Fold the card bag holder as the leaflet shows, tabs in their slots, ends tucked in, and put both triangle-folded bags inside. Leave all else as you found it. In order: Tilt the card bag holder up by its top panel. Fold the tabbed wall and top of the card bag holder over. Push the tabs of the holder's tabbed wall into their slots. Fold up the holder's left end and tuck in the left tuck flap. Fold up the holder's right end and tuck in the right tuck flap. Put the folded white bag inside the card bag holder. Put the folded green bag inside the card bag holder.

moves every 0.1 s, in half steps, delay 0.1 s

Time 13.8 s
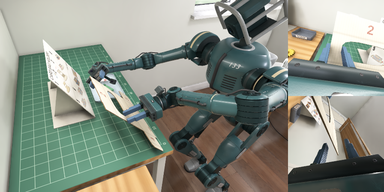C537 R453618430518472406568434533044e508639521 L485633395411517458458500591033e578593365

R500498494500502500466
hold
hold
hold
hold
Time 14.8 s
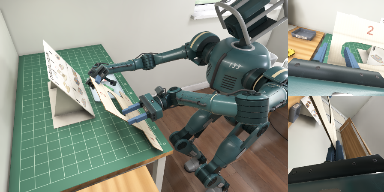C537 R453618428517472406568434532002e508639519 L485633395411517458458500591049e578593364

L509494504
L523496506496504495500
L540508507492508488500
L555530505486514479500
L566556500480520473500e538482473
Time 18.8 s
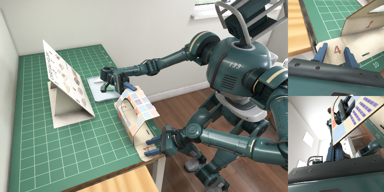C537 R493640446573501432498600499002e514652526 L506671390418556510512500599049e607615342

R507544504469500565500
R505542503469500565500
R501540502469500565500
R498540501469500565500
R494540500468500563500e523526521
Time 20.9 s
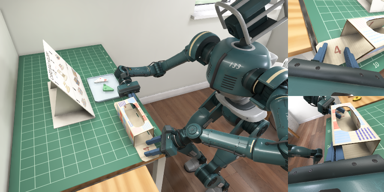C537 R494664447541539418409506458002e525663540 L506671390418556510512500599049e607615342

R498518501490498509500
R498514501493498504500
R498506501
R496504499
R493504498
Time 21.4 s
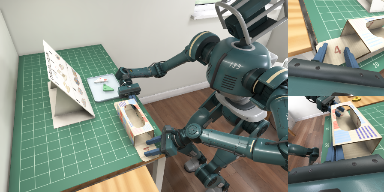C537 R494666447539539417409500458002e527665541 L506671390418556510512500599049e607615342

R493506498
hold
R499506498
R502506501
R504508501
R504510501
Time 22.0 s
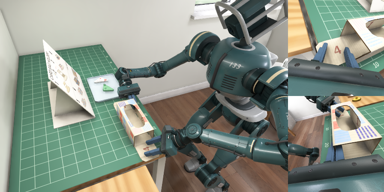C537 R493666447539539417409499458002e527665540 L506671390418556510512500599049e607615342

R502512499
R500514500
hold
R500512500
R500508500
hold
R500506500
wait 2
R500500500
R500496500499500496500
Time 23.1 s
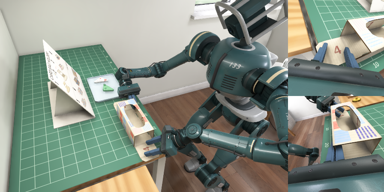C537 R493666447539539416409499458002e527665540 L506671390418556510512500599049e607615342

hold
R499500498
R498504499
R495504497
R493502496
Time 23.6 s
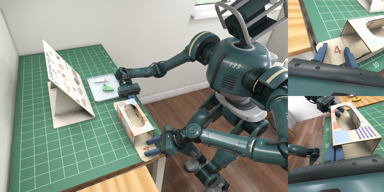C537 R493666447539539416409500458002e527665540 L506671390418556510512500599049e607615342

R493502496
R499504498
R504504501
R507502502
R507502502
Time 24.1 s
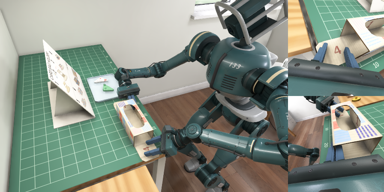C537 R493667446539539416409501458002e526665540 L506671390418556510512500599049e607615342

R502506501
R499508498
R498508499
hold
R498504499
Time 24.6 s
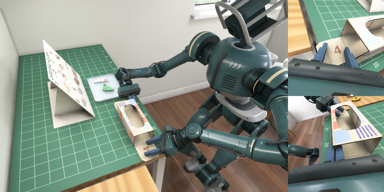C537 R493667447538539416409500458002e527665540 L506671390418556510512500599049e607615342

R498500499
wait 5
R499500498
hold
hold
L501508498
L501496498503498495500
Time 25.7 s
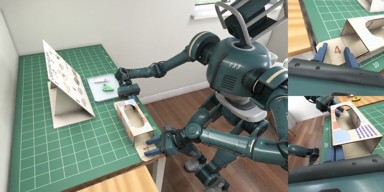C537 R493667447539539416409500458002e527665540 L506671390418556510512500599049e607615342

L508480498509494495500
L518464499519486495500
L542466503533472493500e537494490
R500500500 L563476503547458491500e554506485
R500488500 L576484505557450490500e563516486
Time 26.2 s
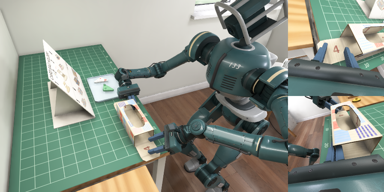C537 R493667446539538416409500458002e527665540 L510666390419558509501485599049e612612341

R500472500 L578486505559448489500e563518488
R500452500 L574488506559448489500e556512492
R500436500 L564492505561448489500
R500424500 L540496503561448489500
R500420500 L515502500559448489500
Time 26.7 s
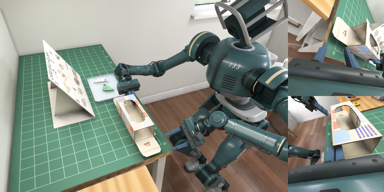C537 R493657446539538416409500458002e524662540 L530662391422563505456441567049e627616338

R500430500 L493506498557448490500
R500446500 L483508499555452489500
R500470500 L484508501545462491500e480502502
L485506498532474495500e486500502
L477502494516486498500
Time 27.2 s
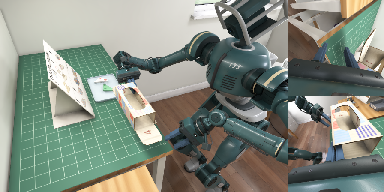C537 R493641446539538416409500458002e519656539 L530663391427569504432427507049e625619338

L468502490
L465502487
R500504500 L471500487
R500516500 L483498490
R500532500
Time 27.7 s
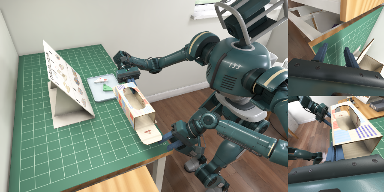C537 R493642446539538416409500458002e519656539 L522664388428569505431428497049e620620339

R500546500 L498500499
R500556500 L498500501
R500560500e520526496 L499500502498502494500
R500560500e517522495 L499500504499504488500
R502558501504498501500 L498500507500506485500
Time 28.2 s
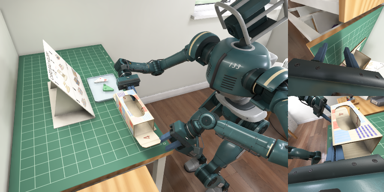C537 R493653446539536415409500458002e523661539 L521664388429570505429429498048e619619339

R501554502507498502500 L498500507499506484500
R502544501507496504500 L498498507499504484500
R501534502507496504500 L494492508500504485500
R502520501 L490488507499502490500
R500510500 L484484502500498492500
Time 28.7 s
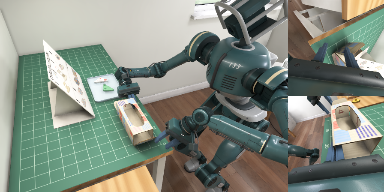C537 R493666446539539416409500458002e527665540 L520663390440580508420440503048e613616340

hold
L496496501499498498500
hold
L500500500500500500500
L500500500
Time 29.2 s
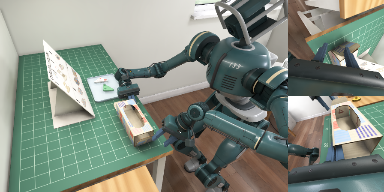C537 R493667446539539417409500458002e527665540 L518661391444582507417444502048e609614341

L496500501
L478494504499494498500
L460488507501490496500e455486517
L451486510501490498500e448484521
L451490510499490498500
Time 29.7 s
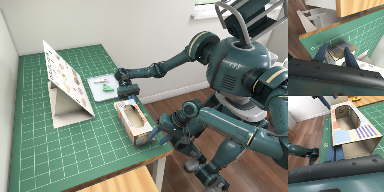C537 R493667446539539416409500458002e527665540 L513659392445583505416445498048e604613343

L460494511
L471496516
L483498519
L489498520
L491498521
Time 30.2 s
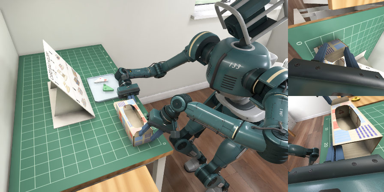C537 R492667447538539416409500459002e527665540 L505658395446584501416446495048e595611348

L492500523
hold
L499504513
L503504503502500499500
L506500498502494499500
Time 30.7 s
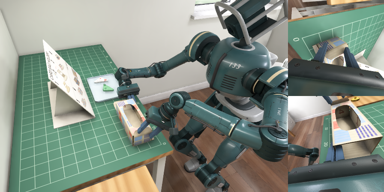C537 R492667447538539416409500459002e527665540 L504657397445583501417445494049e592611349

L507494496501486498500
L507488496501478498500
L505488496502480499500
L505490495500488500500
L504494493
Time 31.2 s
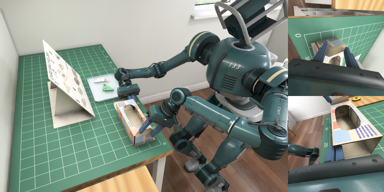C537 R493667446539539417409500458002e527665540 L505655396446584494418446481049e592610350

L503500495500502500500
hold
hold
hold
L500508500500506500500
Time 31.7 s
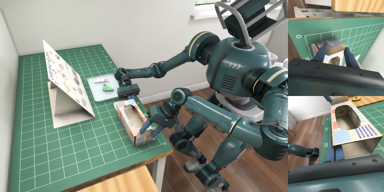C537 R493667446539539417409500458002e527665540 L506655395446584494418446481049e592610349

L499514498500514500500
L500516494495522497500
L500516492488528495500e507496496
R500502500 L499520490485532492500e502494499
L497522488483532490500
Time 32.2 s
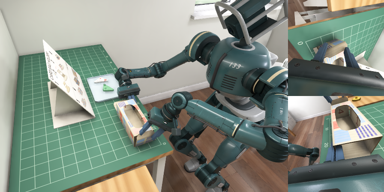C537 R493667446539539417409500458002e527665540 L506657394446584499416446499049e594610348

L497524488480528487500
L496522493477520486500
L497520497479510485500
L498518499482502488500
L501514502489490497500
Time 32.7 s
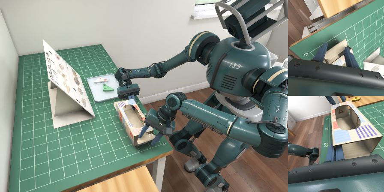C537 R493667446539539416409500458002e527665540 L505661392455589493413458524049e591609350

L500512506495478504500
L501510510497472505500
L501512512499470504500
L503512512504470505500
L503508510506472507500
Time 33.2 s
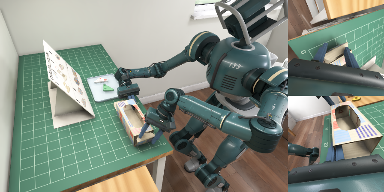C537 R493667447539539417409500458002e527665540 L506661393455587479411456509049e586608353

L502504506504482505500e491500507
L501506504502492501500
hold
hold
L501498502511496503500
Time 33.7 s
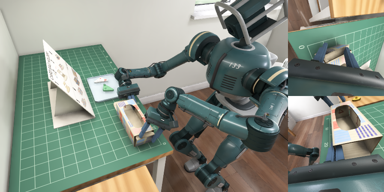C537 R493667447539539417409500458002e527665540 L506661394454586477412452499049e585608354

L501488504521492509500
L501480504524484512500
L500480506524480512500
L498482509522478510500
L498486509517478508500
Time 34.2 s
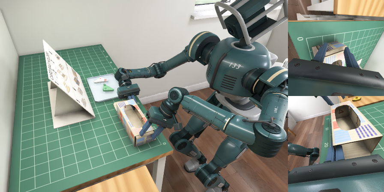C537 R493667446539539417410500457002e527665540 L506658395449585487418447479049e589610351

L497490511507484504500
L496496514502492501500e486492510
L494498510500496500500
L496500507
L498500507
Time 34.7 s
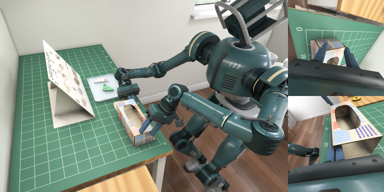C537 R493667447539539417409500458002e527665540 L505656397448584485422447468049e587609353

L499500504
L503500495
L508498485
L513496473
L515494471
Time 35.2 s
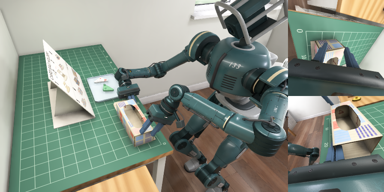C537 R493667446539539417409500457002e527665540 L506656396448584485422446468049e588609352

L509496481
L502498493
hold
hold
L498500501511502495540
L497500503524504491540
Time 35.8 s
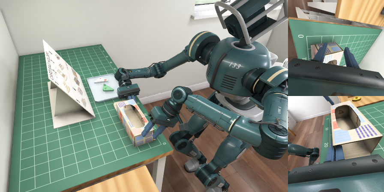C537 R493667446539539417410500457002e527665540 L508655392448584486422447468049e592609349

L495500505542508486540
L494498508553510483540
L494496508559510479540
L494496508559512479500
L493498512555512480500
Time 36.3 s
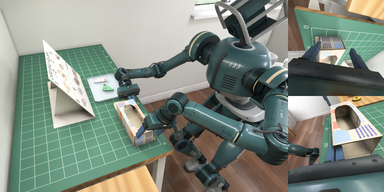C537 R493667446539539417410500457002e527665540 L506654394461589523413473458088e595614348

L492504515548510484500
L491518519532506489500
L489532526517502495500
L488538530
L487542529502500499500
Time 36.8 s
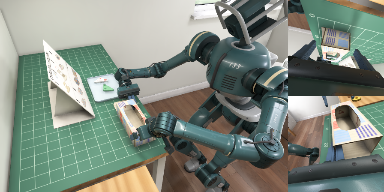C537 R493667446539539417410500457002e527665540 L504657398475579556408499460110e591623351

L487540527
L489536526
L491528521
L494520514
L497512505
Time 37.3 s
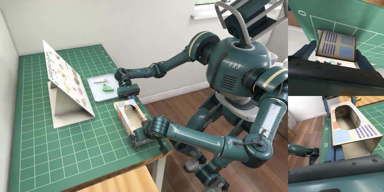C537 R493667446539539417410500457002e527665540 L501667406475579557408500460110e587627354

L498504501
hold
hold
R500502500502500501540 L500500500500500500460
R500502500502500501540 L500500500500500500460
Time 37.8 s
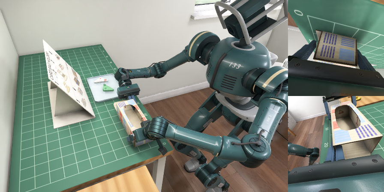C537 R493667446539539417410500457002e527665540 L501668406475579557408500460110e586628355

R500502500502500501540 L500500500500500500460
R500498500502500499537 L500500500500500500460
R500498500500500500500 L500500500500500500460
L500500500500500500490
L500500500500500500490
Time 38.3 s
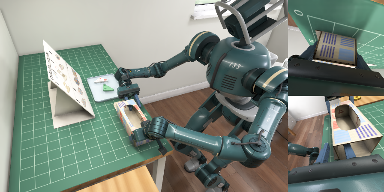C537 R493667446539540417409500457044e526664540 L501668406475579557408500460090e586628355

L500500500500500500490
R499500502
R495494512
R488488524
R482480540501504496500
R481478549502510491500
